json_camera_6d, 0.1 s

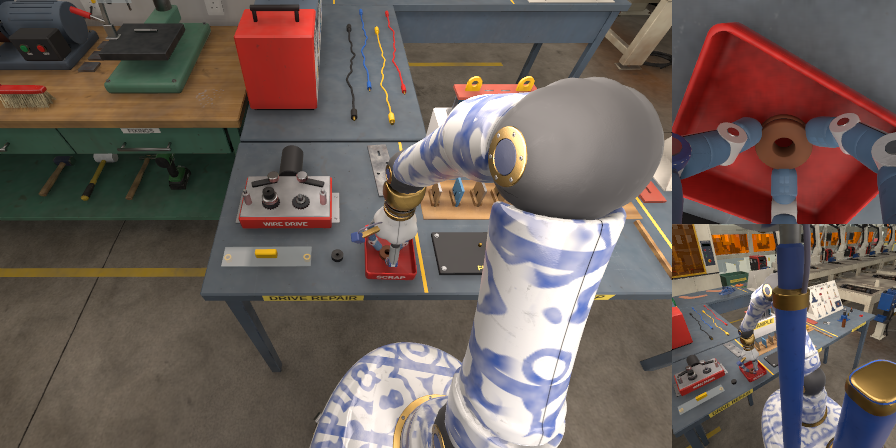R 120 61 752, 0 59 81, 4 -81 59, 31, tips 0 -25 146, 21 12 146, -19 11 146. Base. Camera 1522, 0 -59 -81
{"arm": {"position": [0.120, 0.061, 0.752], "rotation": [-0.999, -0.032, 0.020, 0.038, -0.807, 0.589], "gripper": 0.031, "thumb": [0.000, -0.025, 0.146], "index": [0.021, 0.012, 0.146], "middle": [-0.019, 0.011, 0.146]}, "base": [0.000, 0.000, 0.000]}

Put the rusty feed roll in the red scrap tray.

{"arm": {"position": [0.120, 0.061, 0.752], "rotation": [-0.999, -0.032, 0.020, 0.037, -0.807, 0.589], "gripper": 0.032, "thumb": [0.000, -0.026, 0.146], "index": [0.022, 0.012, 0.146], "middle": [-0.019, 0.012, 0.146]}, "base": [0.000, 0.000, 0.000]}
